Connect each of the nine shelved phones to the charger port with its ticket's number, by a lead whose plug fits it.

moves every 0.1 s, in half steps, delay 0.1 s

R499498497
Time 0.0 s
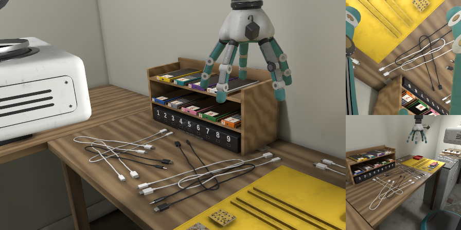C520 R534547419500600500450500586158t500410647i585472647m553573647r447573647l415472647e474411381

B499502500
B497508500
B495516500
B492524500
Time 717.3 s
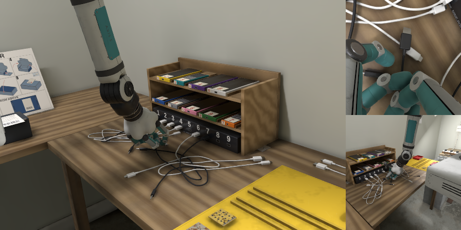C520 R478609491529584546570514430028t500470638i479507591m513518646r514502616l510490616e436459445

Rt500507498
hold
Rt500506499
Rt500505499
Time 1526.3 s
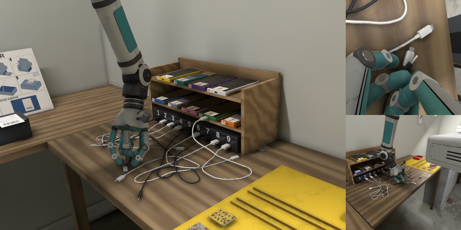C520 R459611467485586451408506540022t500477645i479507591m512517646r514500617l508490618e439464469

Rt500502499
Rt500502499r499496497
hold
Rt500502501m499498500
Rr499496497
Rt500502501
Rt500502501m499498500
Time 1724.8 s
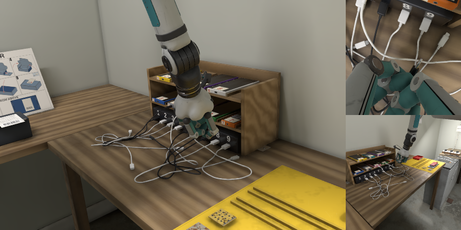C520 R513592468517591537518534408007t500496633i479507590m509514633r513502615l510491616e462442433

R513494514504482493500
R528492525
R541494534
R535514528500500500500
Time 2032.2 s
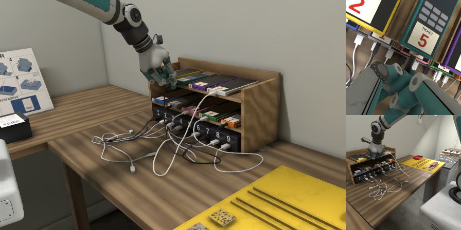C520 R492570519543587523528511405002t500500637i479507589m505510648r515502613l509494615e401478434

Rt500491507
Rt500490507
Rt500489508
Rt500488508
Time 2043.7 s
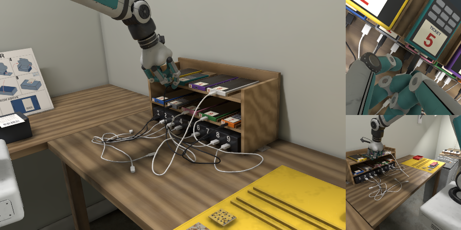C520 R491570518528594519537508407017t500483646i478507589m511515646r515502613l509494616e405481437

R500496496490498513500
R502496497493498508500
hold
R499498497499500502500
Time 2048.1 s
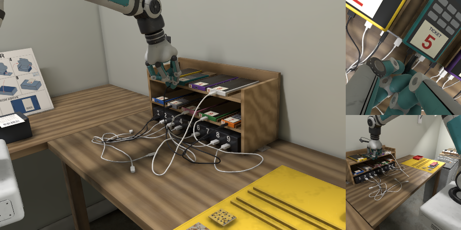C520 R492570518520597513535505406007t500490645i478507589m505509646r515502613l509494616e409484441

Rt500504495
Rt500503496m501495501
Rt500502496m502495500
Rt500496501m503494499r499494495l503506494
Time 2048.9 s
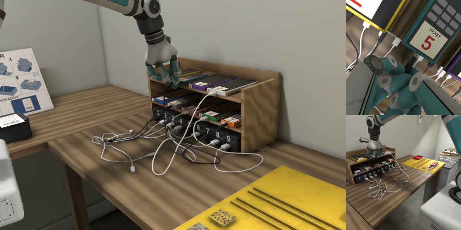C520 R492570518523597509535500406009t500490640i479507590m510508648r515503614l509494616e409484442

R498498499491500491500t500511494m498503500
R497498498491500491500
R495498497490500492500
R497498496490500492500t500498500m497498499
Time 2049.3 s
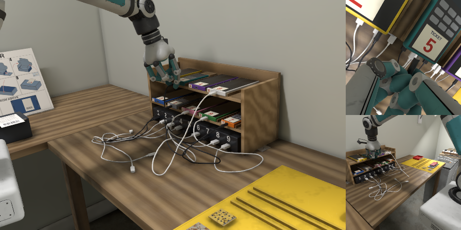C520 R492570519529596503535492407007t500497637i479507590m510513649r515503614l509494616e408484443

R499498497490500492500t500495502
R497500498490500492500t500494502m496498499
Rt500495501m497498498
Rt500501500
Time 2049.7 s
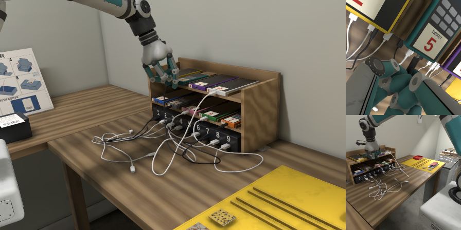C520 R492571518534594496534483407008t500494638i479507590m508512649r515503614l509494616e407485445

Rt500503500
Rt500504500m498499500
Rt500504502m498494497
Rt500504502m498492497
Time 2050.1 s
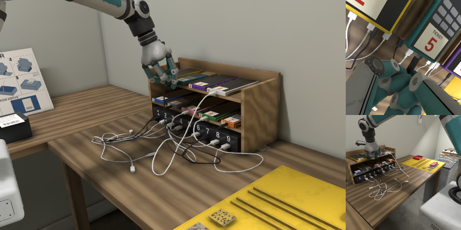C520 R492571518535594495534483408006t500495638i479507590m506511648r515503614l509494616e407485445

Rt500504502m499492496
Rt500504501
Rt500504502
hold
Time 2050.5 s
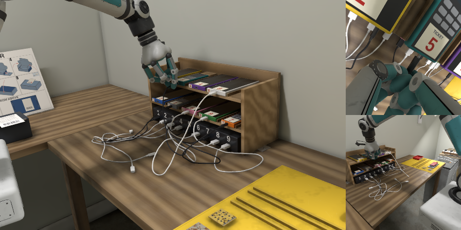C520 R492571518535594495534483408005t500497642i479507590m507511648r515503614l509494616e407485445

Rt500505499
hold
hold
hold
R501496498502504501500
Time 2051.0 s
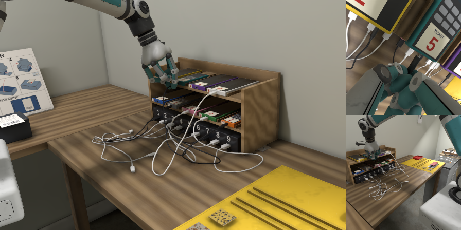C520 R492571518535594495534483408005t500496645i479507590m507511648r515503614l508495617e407485445

R500496500502506501500
R500496500503506502500
R498496499505506503500
R498496499505508503500
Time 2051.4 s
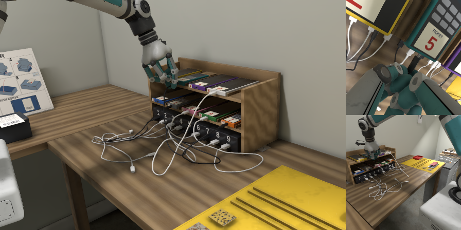C520 R492570519533594496530485406005t500497645i479507590m507511648r515503614l508495617e408485445

R500496500503508502500
R500496500503506504500
R500496500503506504500
hold
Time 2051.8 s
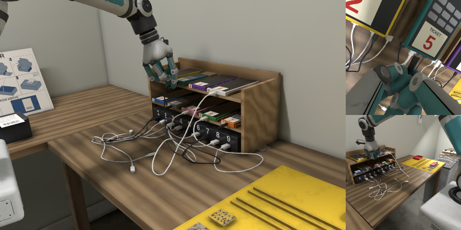C520 R491570519531595496525488404005t500497645i479507590m507511648r515503614l508495617e408485446

hold
R500496500
hold
R502498501499500497500
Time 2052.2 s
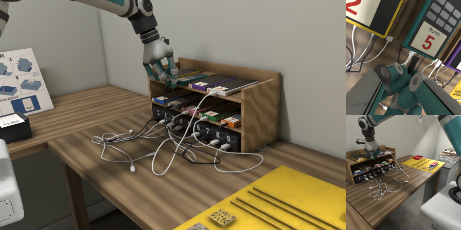C520 R491570519530595496524488404005t500497645i479507590m507512648r515503614l508495617e409486446

hold
R502498501
R503498502
R503500502499500497500
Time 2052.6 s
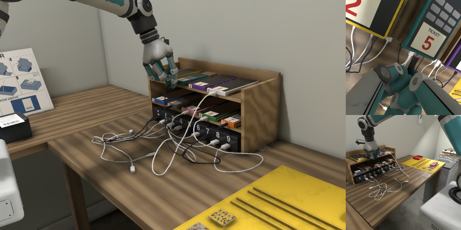C520 R492570519531595495524487404005t500497645i479507590m507512648r515503614l508495617e409486446

R503500504t500494502l503506494
R503498504498498499500
R503496502498498499500t500494502
Rt500494502
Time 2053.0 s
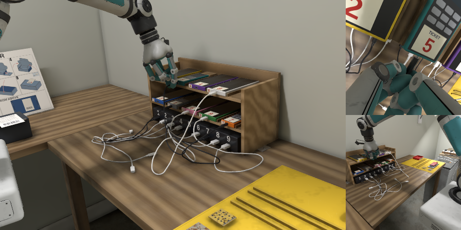C520 R492570520532595494524486404007t500492646i479507590m505511647r515503614l508495617e409486447

Rt500494501
Rt500499500
Rt500505497
Rt500509496
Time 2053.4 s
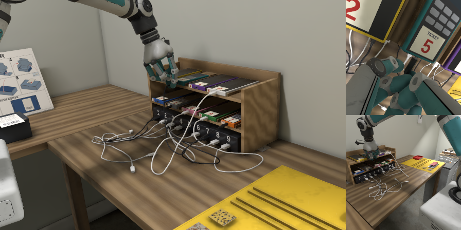C520 R492570520532595494524486404009t500489647i479507590m504510647r515503614l508495617e409487447

Rt500507496
Rt500508495
R499496497503496499500t500509495
R499496497505492498500t500511494
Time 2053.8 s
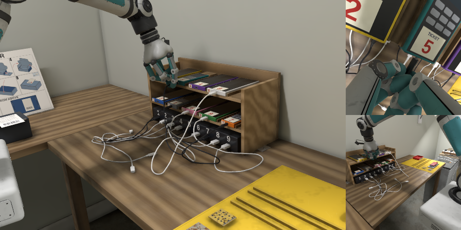C520 R492570520532595494524486404007t500493645i479507590m504511647r515503614l508495617e409487447

R500496496505490498500t500512493
R498498495504490500500
R498498495504490500500t500509495
R500496496504492500500
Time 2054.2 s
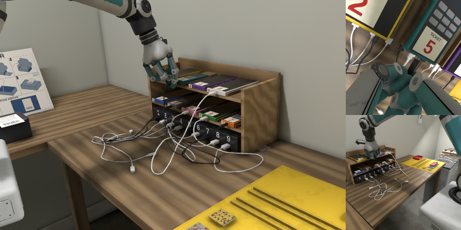C520 R492570520533595500531489406005t500497643i479507590m505512647r515503614l508495617e408485445

R499496497504492500500
R499498497504490500500
R500498496504490500500
R500496496504492500500
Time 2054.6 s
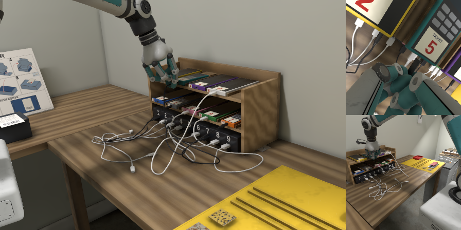C520 R492570520532594505537492408005t500497644i479507590m505512648r515503614l508495617e407484443

R500498496504494500500
hold
R499498497
hold
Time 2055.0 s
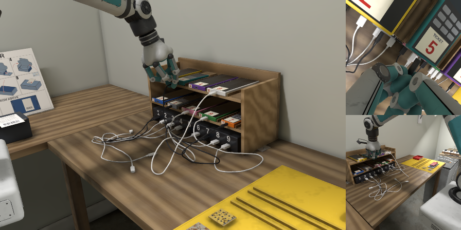C520 R492570519532594508540494409005t500497644i479507590m505512648r515503614l508495617e406483441

Rt500497500m502503500
Rt500494502
Rt500494502
Rt500495501m503503500
Rt500501498
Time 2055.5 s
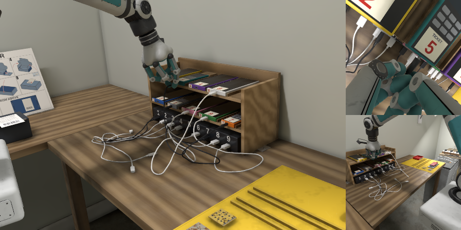C520 R492570520532594508541494409011t500491646i479507590m507515647r515503614l508495617e406483441

Rt500505497m502500500
Rt500506498m502499500
hold
hold
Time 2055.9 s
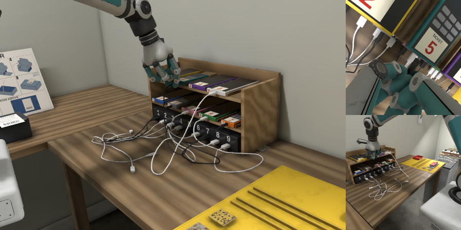C520 R492570519532594508541494409009t500495643i479507590m509515647r515503614l508495617e406483441

Rt500503498m501499499
Rm502499499
Rm503499499
Rm503498499
Rt500501498m501497499
R498498499505502496500t500500499m499497500
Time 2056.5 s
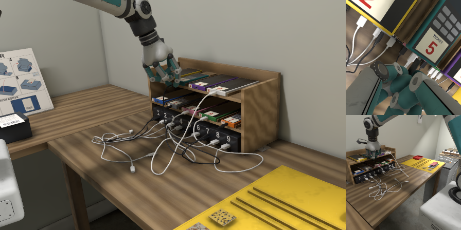C520 R492570519532594508541494409009t500497642i479507590m512515647r515503614l508495617e406483441

R497498498509504491500m497498500
R495498497509504491500t500501499m496498500
R497500498509504491500
R499500497510506490500m498501499
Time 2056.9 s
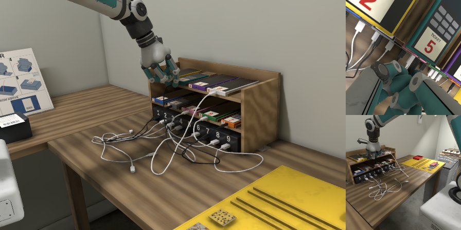C520 R492570520537592513538497407008t500497641i479507590m511515647r515503614l508495617e404481439

R497500496509506491500t500500499m499502499
R497500496506502494500t500498500m500503499
Rt500497501m500501500
Rt500501499m501499500
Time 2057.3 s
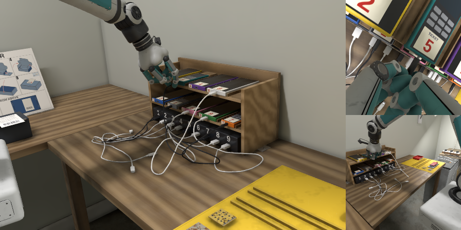C520 R491570520543589516535500406010t500496641i479507590m509517647r515503614l508495617e402480437

Rt500503498
Rt500504498m501498500
Rt500503498
R500498496501500498500m500498500
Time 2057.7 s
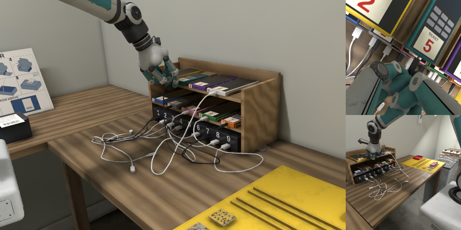C520 R491570520543589516535500406008t500498640i479507590m511516647r515503614l508495617e402480437

R498498495500500496500t500501499m500497499
R498500495500500496500t500500499m499496498
R500500496502500497500m499496498
R500500496502500497500t500500499m498496498
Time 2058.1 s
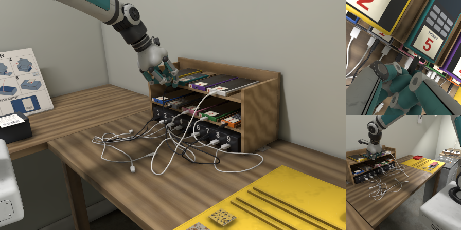C520 R492571519545587517535500406007t500498639i479507590m511514647r515503614l508495617e401479436

Rt500501499
hold
hold
Rt500503500m497498500
Rt500504500
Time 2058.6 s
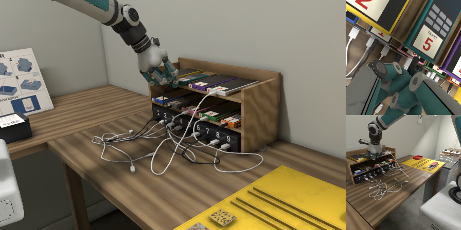C520 R492571519546587517535500406007t500498639i479507590m511514646r515503614l508495617e401479436

Rt500505500
Rt500504501
Rt500503500
Rt500500499l503506494
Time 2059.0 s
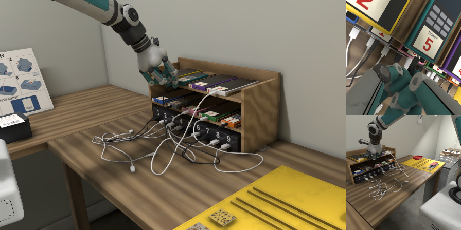C520 R492571519546587517535500406007t500500641i479507590m510515648r515503614l507496617e401479436

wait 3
Rt500499500r496485486l508508483
Rt500499498
Rt500496499
Rt500495500r497486486
Rt500498498
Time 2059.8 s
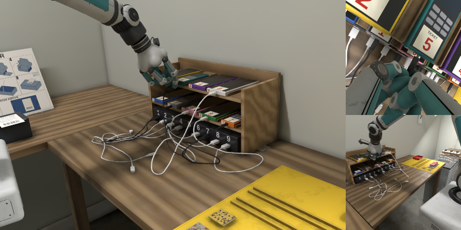C520 R492571519546587517535500406007t500496639i478506589m509514647r515501613l507497617e401479436

Rt500503496m498498500
Rt500504500r497486486
Rt500494503m506508500
Rt500483504m507508500
